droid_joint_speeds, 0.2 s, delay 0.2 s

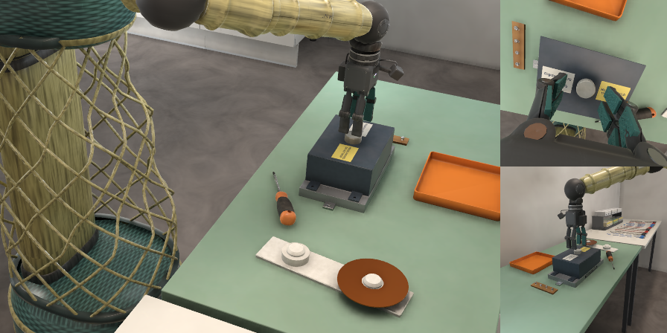R joints 88 26 74 90 -92 -73 -114, 786 -25 961, 0 1 -100, -4 -100 -1, 66. Torso joints 810. Camera 1088 -1363 1701, -32 78 -54, 92 40 3

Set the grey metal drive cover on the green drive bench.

[0.00, 0.00, -0.01, 0.00, 0.02, -0.01, -0.05, 0.41, 0.000]
